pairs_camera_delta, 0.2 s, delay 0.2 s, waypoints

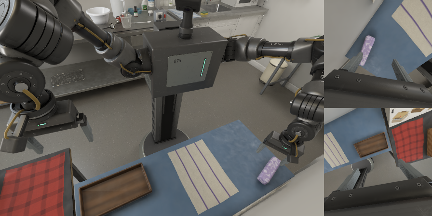R -249 89 406, -3 69 73, -95 20 -23, 110. L 463 206 672, -4 69 73, -79 -46 40, 84. Base. Camera 772, 3 -69 -73

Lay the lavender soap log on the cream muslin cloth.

R: position x=+0 y=+0 z=+0 rotation rx=+0.0 ry=+0.0 rz=+0.1 | L: position x=+63 y=+17 z=+37 rotation rx=-0.4 ry=+8.2 rz=+8.5 | base forward=+0 left=+0 turn_left=+0.0
